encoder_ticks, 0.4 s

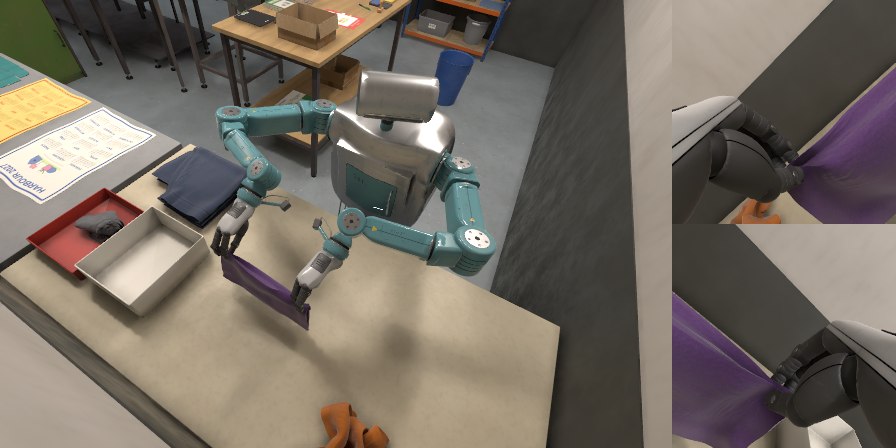R joints 112 41 -87 108 38 -74 74, 670 -156 969, 40 -1 -91, 91 -1 40, 4, tips 17 42 122, 21 61 126, 5 60 125. L joints 114 29 -90 102 38 -77 80, 672 83 969, 40 -1 -92, -91 1 -40, 3, tips 18 -41 123, 22 -58 125, 4 -59 125. Torso joints 157. Base. Camera 923 282 1684, -55 -29 -79, -54 84 7
3318,2509,1059,3277,2485,1203,2894,4,17,42,122,21,61,126,5,60,125,3347,2373,1021,3214,2485,1176,2959,3,18,-41,123,22,-58,125,4,-59,125,157,0,0,2048

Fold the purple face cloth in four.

3318,2509,1059,3278,2483,1204,2895,0,18,59,115,20,45,120,4,53,122,3347,2373,1021,3215,2485,1176,2959,0,17,-59,115,20,-44,119,4,-51,121,157,0,0,2048
